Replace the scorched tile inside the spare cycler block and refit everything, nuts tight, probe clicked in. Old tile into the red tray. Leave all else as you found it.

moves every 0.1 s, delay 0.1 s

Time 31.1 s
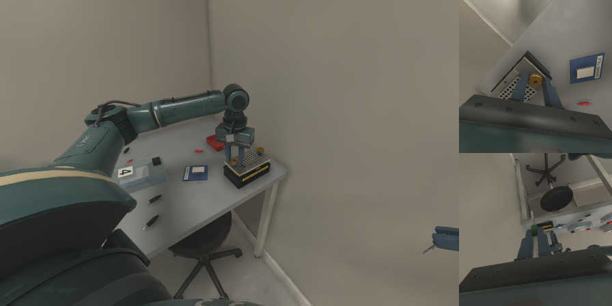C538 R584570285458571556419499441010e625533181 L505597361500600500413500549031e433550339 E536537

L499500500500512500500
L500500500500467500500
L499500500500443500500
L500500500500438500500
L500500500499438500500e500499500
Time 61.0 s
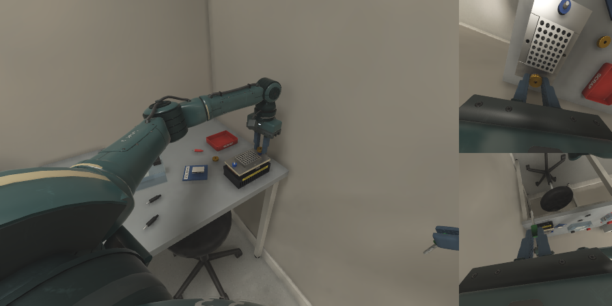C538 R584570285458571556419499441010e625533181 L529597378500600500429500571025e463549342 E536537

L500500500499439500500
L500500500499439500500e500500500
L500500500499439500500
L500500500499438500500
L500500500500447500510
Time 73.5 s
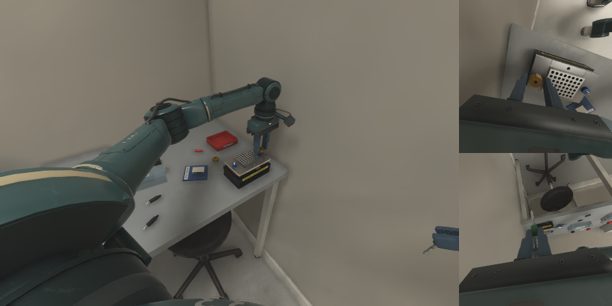C538 R584570285458571556419499441010e625533181 L529597378500600500418500443031e463550342 E536537

L500500500500562500500
L500499500500561500500
L500499500501561500500e498496500
L500500500501562500500
L500500500500554500488
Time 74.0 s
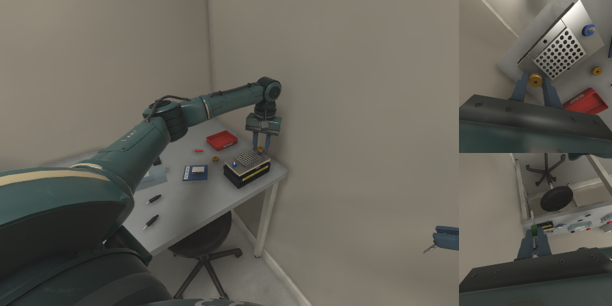C538 R584570285458571556419499441010e625533181 L529596378500600500413500549031e463548342 E536537

L500501500500511500500
L500500500500467500500
L500500500499443500500e500500500
L500500500499438500500
L500500500499438500500
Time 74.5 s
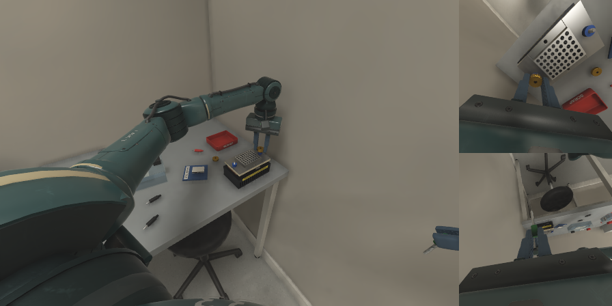C538 R584570285458571556419499441010e625533181 L529596378500600500404500527025e463548342 E536537

L500500500499438500500e500500500
L500500500499439500500
L500500500500443500500
L500500500500462501500
hold
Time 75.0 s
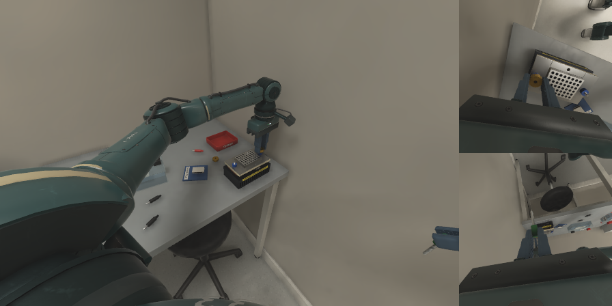C538 R584570285458571556419499441010e625533181 L529597378500600500430500429025e463550342 E536537

hold
hold
L500501500500525500510
L500501500500550500506
L500501500500561500500e499497500
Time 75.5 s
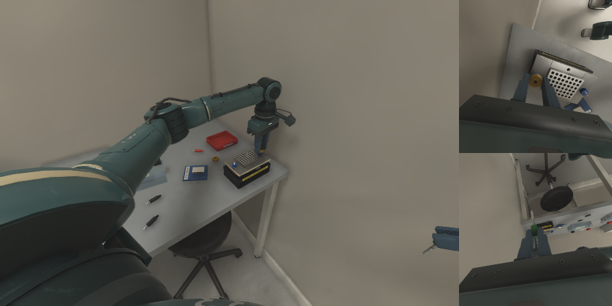C538 R584570285458571556419499441010e625533181 L529597378500600500418500443030e463550342 E536537

L500500500500560499500
L500499500501561499500
L500500500501562500500
L500500500501562500500e499497500
L500500500501553500488
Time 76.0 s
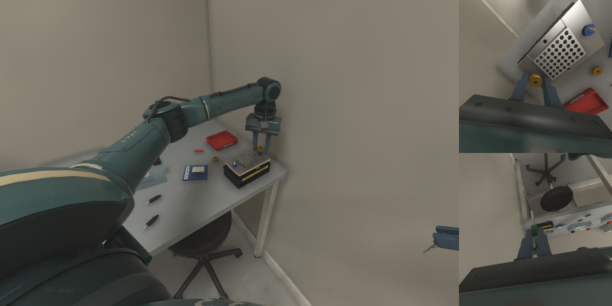C538 R584570285458571556419499441010e625533181 L529597378500600500412500548031e463549342 E536537

L500499500500512500500
L500500500499467500500
L500500500499444500500e500500500
L500500500499438500500
L500500500499438500500
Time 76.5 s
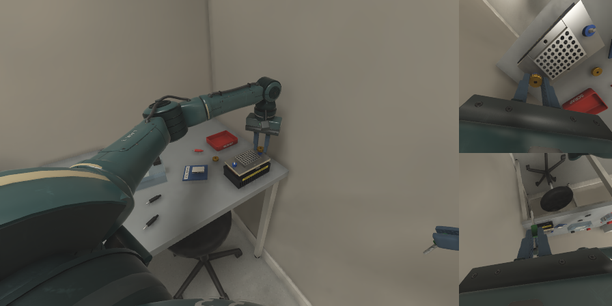C538 R584570285458571556419499441010e625533181 L529596378500600500404500527025e463548342 E536537

L500500500499438500500
L500500500499439500500e500500500
L500500500499447500510
L500500500500488500506
L500500500500533500500
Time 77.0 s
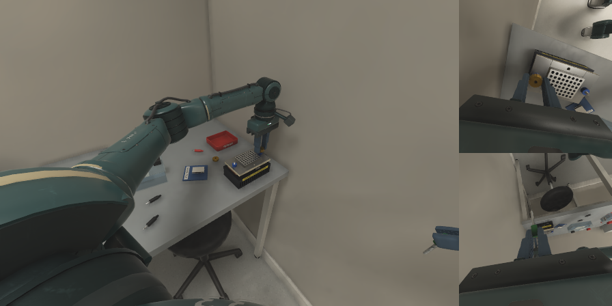C538 R584570285458571556419499441010e625533181 L529597378500600500426500433032e463549342 E536537

L500500500501557500500
L500500500501561500500e501496501
L500500500501562500500
L500500500501561500500
L500500500501561500500
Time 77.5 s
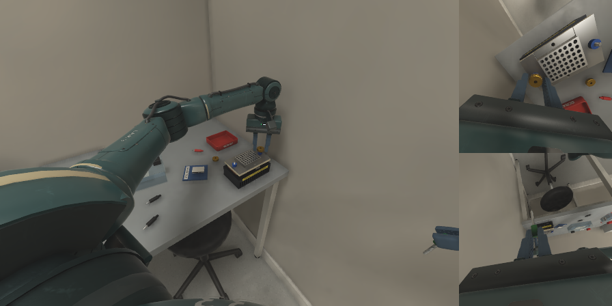C538 R584570285458571556419499441010e625533181 L529596378500600500404500528031e463549342 E536537

L500500500501554500488e501496501
L500500500500512500500
L500500500499467500500
L500500500499443500500
L500500500499438500500e500500500
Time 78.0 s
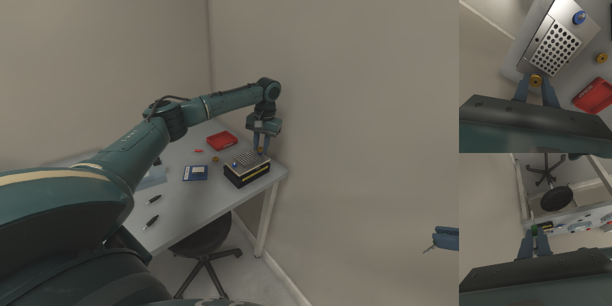C538 R584570285458571556419499441010e625533181 L529597378500600500412500547025e463548342 E536537

L500500500499438500500
L500500500499439500500
L500500500499438500500
L500500500499446500510
L500500500500488500506e499499500
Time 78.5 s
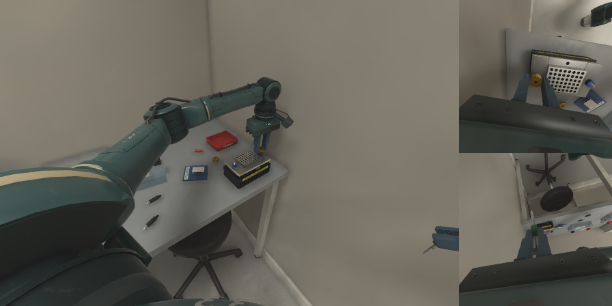C538 R584570285458571556419499441010e625533181 L529597378500600500419500442026e463550342 E536537

L500500500500534500500
L500500500500557500500
L500500500501561500500e498496500
L500500500501562500500
L500499500501561500500
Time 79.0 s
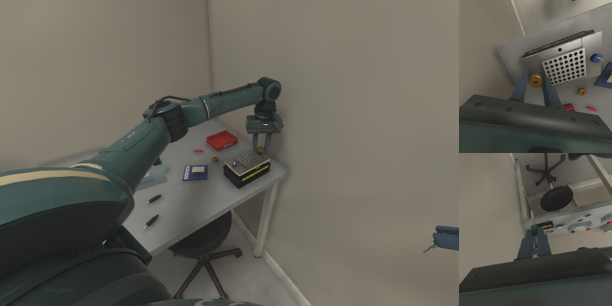C538 R584570285458571556419499441010e625533181 L529596378500600500400500505031e463549342 E536537

L500500499500562500500
L500501500500554500488
L500501500500512500500e499497500
L500500500500467500500
L500500500500443500500
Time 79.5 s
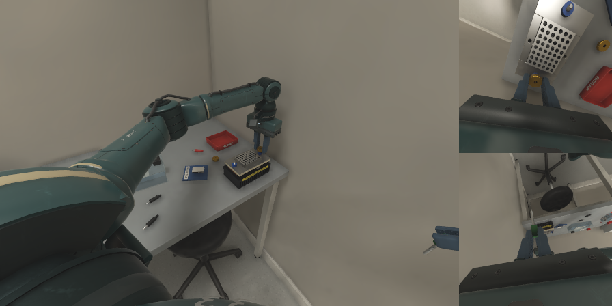C538 R584570285458571556419499441010e625533181 L529596378500600500424500565025e463548342 E536537

L500500500499439500500
L500500500499438500500
L500500500499439500500e500500500
L500500500499438500500
L500500500499446500510
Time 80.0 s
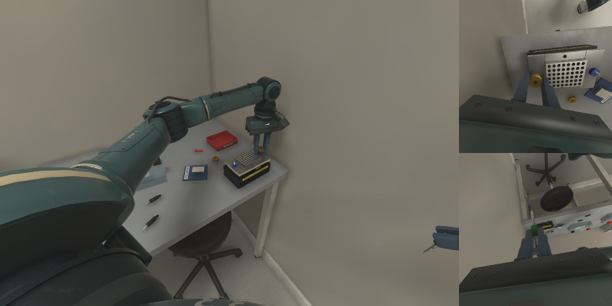C538 R584570285458571556419499441010e625533181 L529596378500600500408500461025e463549342 E536537

L500500500500488500506
L500500500500534500500
L500500500500557500500e500497500
L500500500501561500500
L500500500501562500500
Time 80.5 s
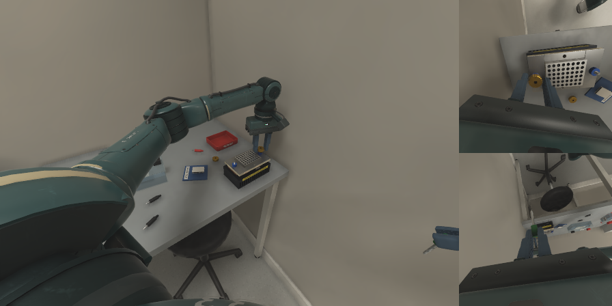C538 R584570285458571556419499441010e625533181 L529596378500600500401500483031e463549342 E536537

L500500500501562500500e498495500
L500500500501561500500
L500499500501554500488
L500500500500512500500
L500500500499466500500
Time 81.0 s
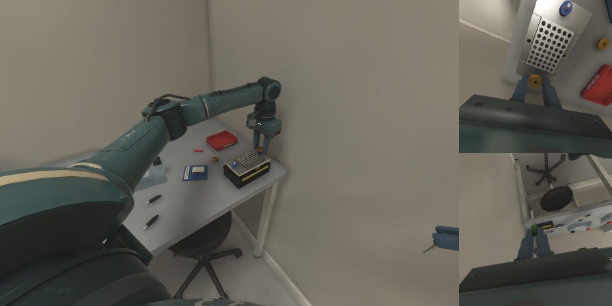C538 R584570285458571556419499441010e625533181 L529596378500600500433500574026e462548342 E536537

L500500500499443500500
L500500500499439500500e501501500
L500500500499438500500
L500500500499438500500
L500500500499438500500e500500500
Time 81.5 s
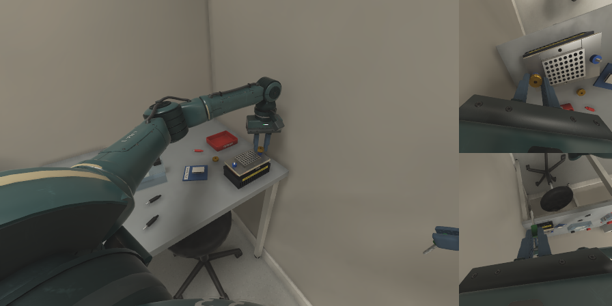C538 R584570285458571556419499441010e625533181 L529596378500600500402500482025e463549342 E536537

L500500500499446500510
L500500500500488500506
L500500500500533500500
L500500500501557500500
L500500500501562500500e498496500
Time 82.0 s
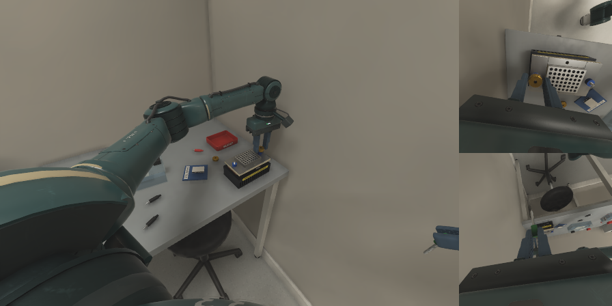C538 R584569285458571556419499441010e625533181 L529596378500600500407500462031e463549342 E536537

L500500500500561500500
L500500500500561500500
L500501500500562500500
L500500500501553500488
L500500500500512500500e499496500
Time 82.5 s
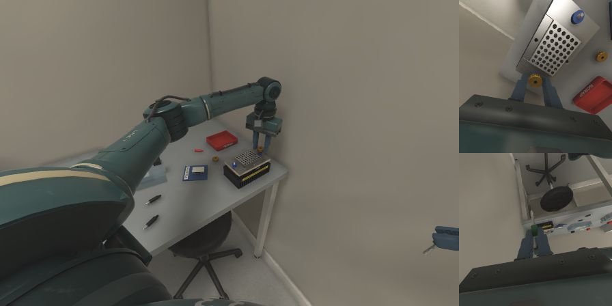C538 R584570285458571556419499441010e625533181 L529596378500600500425500566031e463549342 E536537

L500500500500467500500
L500500500499443500500
L500500500499439500500
L500500500499439500500
L500500500500438500500e500502500
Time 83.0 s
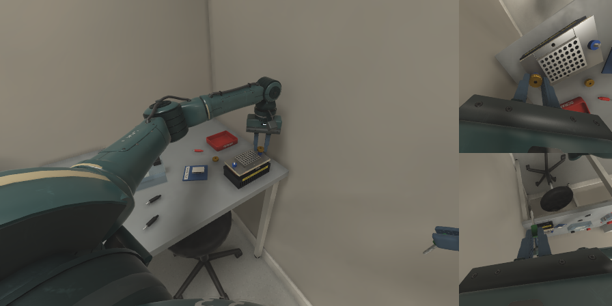C538 R584570285458571556419499441010e625533181 L529596378500600500400500504025e463549342 E536537

L500500500499438500500
L500500500499442500500
L500500500500464500500e499499500
L500500500500486500500
hold
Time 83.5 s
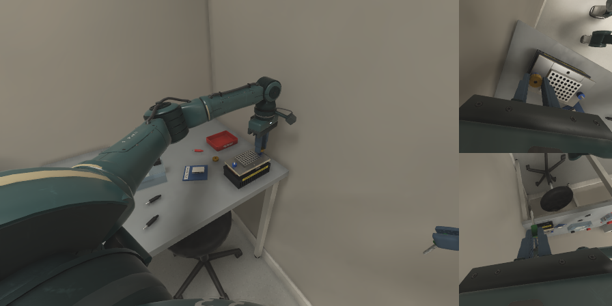C538 R584570285458571556419499441010e625533181 L529596378500600500433500426025e463550342 E536537

hold
L500500500500525500510
L500500500501550500506
L500500500501561500500
L500500500501562500500e498497500
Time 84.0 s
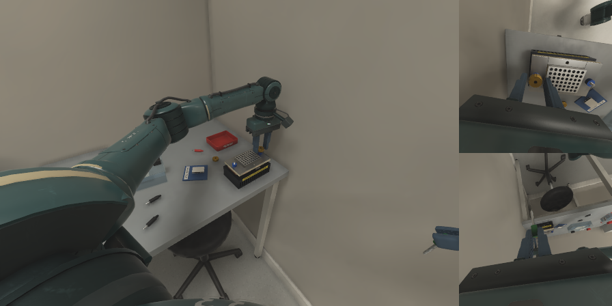C538 R584570285458571556419499441010e625533181 L529596378500600500408500461031e463549342 E536537

L500500500500562500500
L500500500500561500500
L500501500501562500500
L500501500501554500488e498496500
L500500500500512500500
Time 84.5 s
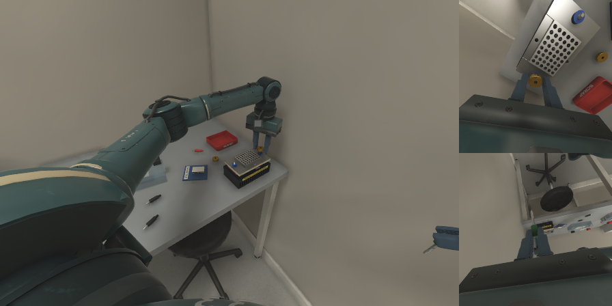C538 R584570285458571556419499441010e625533181 L529596378500600500425500566030e463549342 E536537

L500499500500466500500
L500499500499443500500
L500499500499439500500
L500499500499439500500e501500500
L500499500499438500500
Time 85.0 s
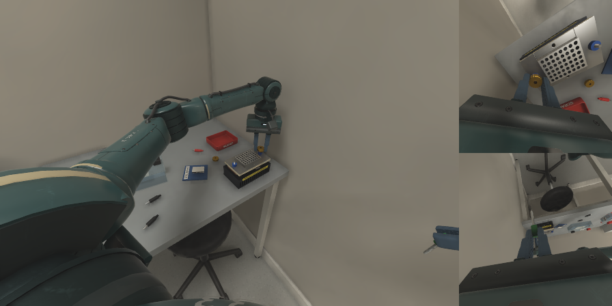C538 R584569285458571556419499441010e624533181 L529596378500600500400500504025e463549342 E536537

L500499500499438500500
L500499500500447500510
L500499500500489500506e499498500
L500500500500534500500
L500500500501557500500
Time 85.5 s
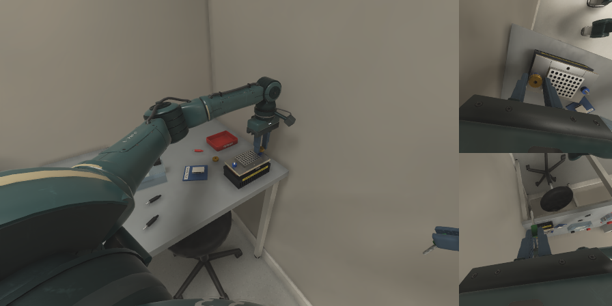C538 R584570285458571556419499441010e625533181 L529596378500600500417500444031e463549342 E536537

L500500500501561500500
L500500500501562500500e498496500
L500500500500561500500
L500500500501562500500
L500501500501553500488
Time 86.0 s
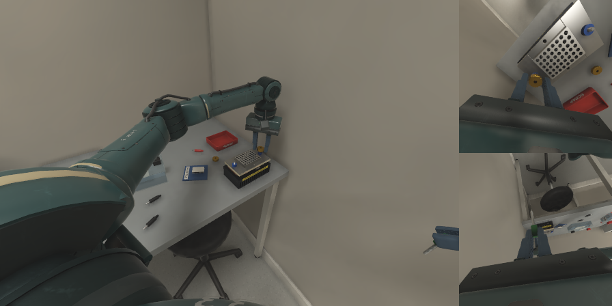C538 R584570285458571556419499441010e625533181 L529596378500600500413500548031e463548342 E536537

L500500500500512500500
L500500500499467500500e500497500
L500500500499443500500
L500500500499438500500
L500500500499438500500
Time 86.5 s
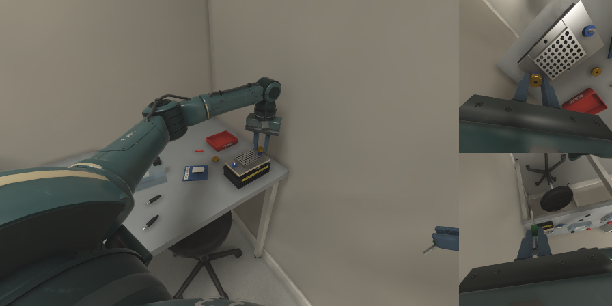C538 R584570285458571556419499441010e625533181 L529596378500600500404500526025e463548342 E536537

L500500500499439500500
L500500500499439500500e501501500
L500500500499446500510
L500500500500488500507
L500500500500533500500
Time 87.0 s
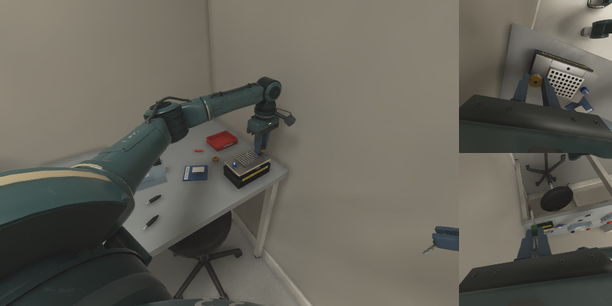C538 R584570285458571556419499441010e625533181 L529596378500600500426500433031e463549342 E536537

L500500500501557500500
L500500500501562500500e497495500
L500500500500561500500
L500499500500561500500
L500500500500562500500
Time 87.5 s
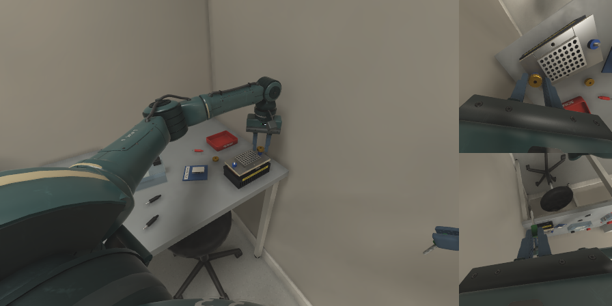C538 R584570285458571556419499441010e625533181 L529596378500600500404500528032e463548342 E536537

L500500500501553500488
L500500500500512500500
L500500500500467500500e499498500
L500500500499444500500
L500499500499438500500
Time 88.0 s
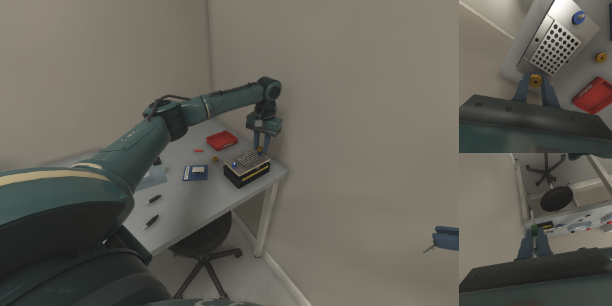C538 R584570285458571556419499441010e624533181 L529596378500600500412500547025e463548342 E536537

L500499500499438500494
L500500500500438500500e499500500
L500500500500439500500
L500499500499447500510
L500501500499488500507
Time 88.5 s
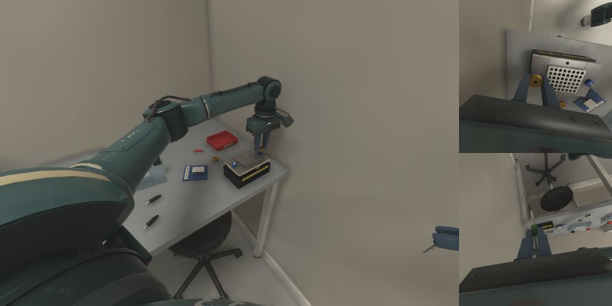C538 R584570285458571556419499441010e625533181 L529596378500600500419500442025e463549342 E536537

L500501500500534500500
L500501500501557500500e498496500
L500500500501562500500
L500499500501562500500
L500500500501561500500
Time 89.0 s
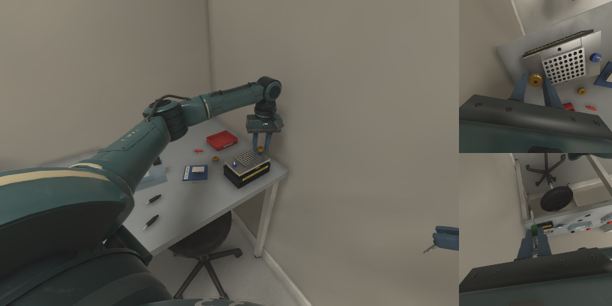C538 R584570285458571556419499441010e625533181 L529596378500600500400500506031e463548342 E536537

L500500500501561500500
L500500500500553500488e499495500
L500500500500512500500
L500500500500467500500
L500500500499444500500
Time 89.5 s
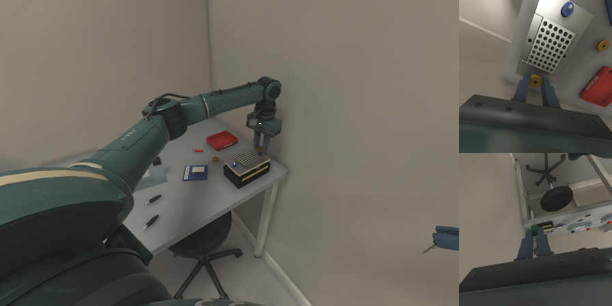C538 R584570285458571556419499441010e625533181 L529596378500600500424500564025e463547342 E536537

L500499500499439500500
L500499500499438500494
L500499500499439500500e500499500
L500500500499439500500
L500499500500446500510
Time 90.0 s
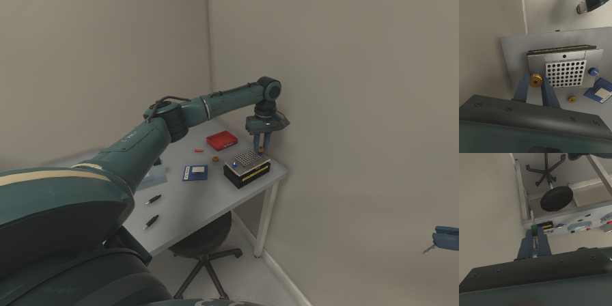C538 R584570285458571556419499441010e625533181 L529596378500600500408500461025e463549342 E536537

L500501500500488500506
L500500500500533500500
L500501500501557500500e498497500
L500500500501562500500
L500500500501561500500
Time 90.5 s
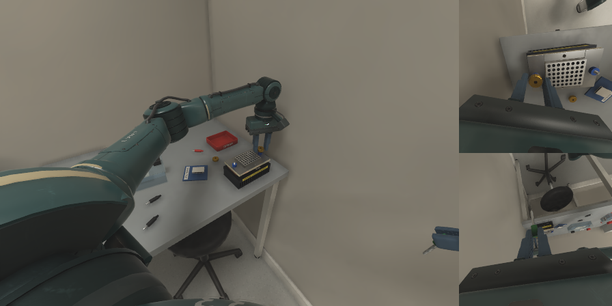C538 R584570285458571556419499441010e625533181 L529596378500600500401500484031e463549342 E536537

L500500500501561500500
L500501500501562500500e498498500
L500500500500554500488
L500500500500513500500
L500499500500467500500
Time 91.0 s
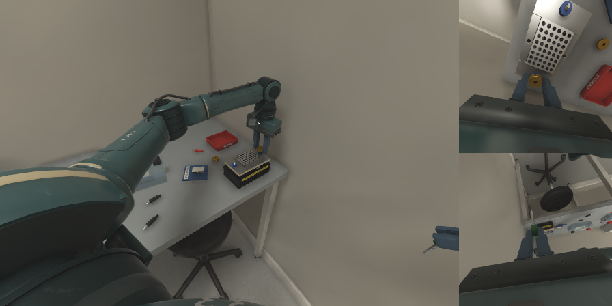C538 R584570285458571556419499441010e625533181 L529596378500600500433500574026e463548342 E536537

L500499500499443500500e500498500
L500499500499439500500
L500498500499438500500
L500499500499438500500
L500500500499439500500
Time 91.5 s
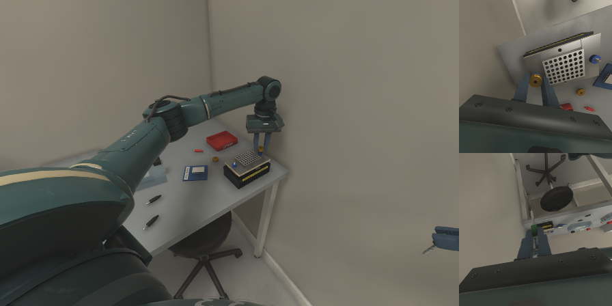C538 R584570285458571556419499441010e625533181 L529596378500600500402500482025e463548342 E536537

L500500500499442500500e500501500
L500500500500463500500
L500499500500486500500
hold
hold
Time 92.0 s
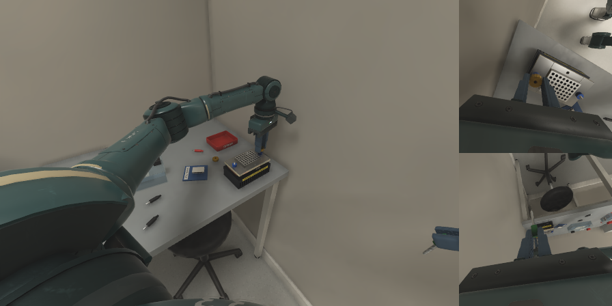C538 R584570285458571556419499441010e625533181 L529596378500600500434500425025e463549342 E536537

hold
L500498500
L500497500
L500496500
L500496500
L500497500
hold
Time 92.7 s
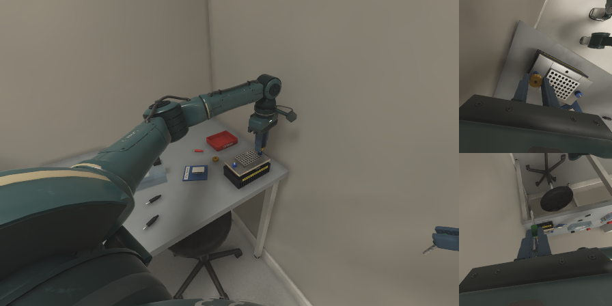C538 R584570285458571556419499441010e625533181 L529594378500600500434500425025e463549342 E536537

hold
L497495503500501500500
L494491506500503500500
L491492510500508500500
L489497512500514500500
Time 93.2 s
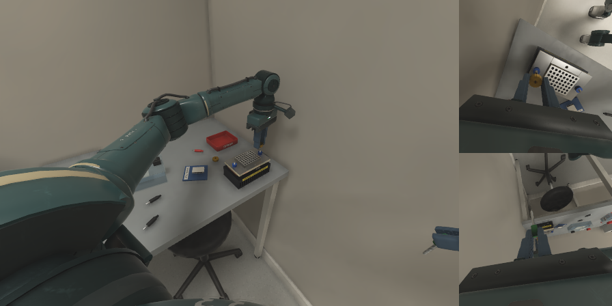C538 R584570285458571556419499441010e625533181 L527592380500600500431500427025e463548342 E536537

L486499516501517500500
L483500518501518500500
L482500520501519500500
L483501519500519500500
L484502518500519500500
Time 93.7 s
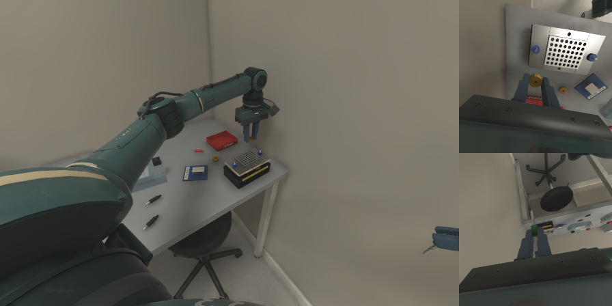C538 R584570285458571556419499441010e625533181 L519591389500600500412500453025e460547343 E536537

L485505516501518500500
L487508514501518500500
L488512513500517501500
L489522513500512501500
L489533512501507500500e500510500
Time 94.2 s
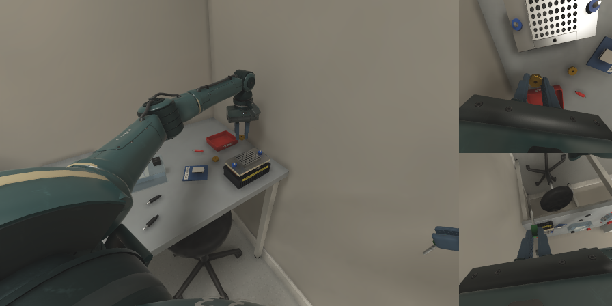C538 R584570285458571556419499441010e625533181 L512596397500600500401500483025e460547343 E536537

L492539509e500513500
L496537505
L499529501500500500500
L500519500
L501512500
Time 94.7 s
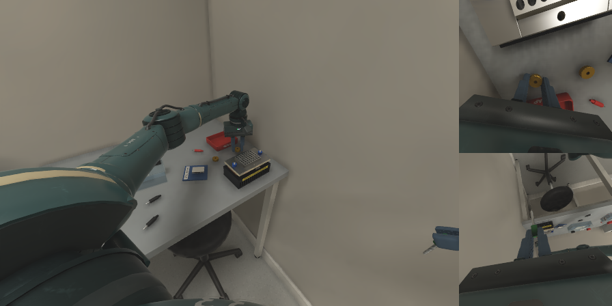C538 R584570285458571556419499441010e624533181 L509613400500600500401500487025e461554342 E536537

L500510500
L500506500
hold
hold
L500502500500500500510
L500500500
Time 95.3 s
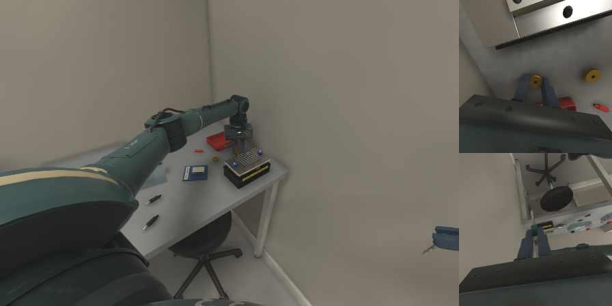C538 R584570285458571556419499441010e625533181 L509616400500600500401500487025e462556342 E536537

hold
hold
hold
hold
L500492500
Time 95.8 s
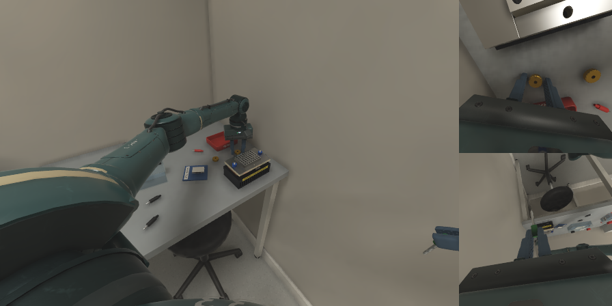C538 R584570285458571556419499441010e625533181 L509616400500600500401500487035e461556342 E536537

L500482500
L500469499
L500461497
L502457491499503500500
L504459484499507500509e489483501
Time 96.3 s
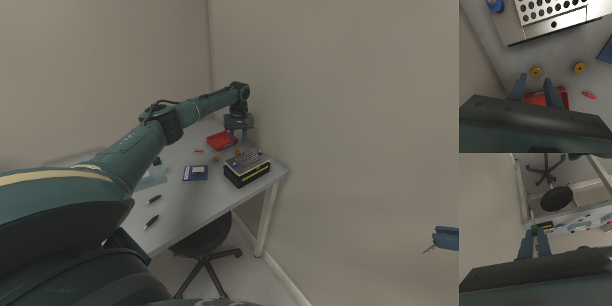C538 R584570285458571556419499441010e625533181 L509602399500600501401500488035e460551342 E536537

L505471479500518501500e487485501
L506482477500529501512e486491499
L507490473500535500500e487498500
L508494470500536500507
L508498468500536500500
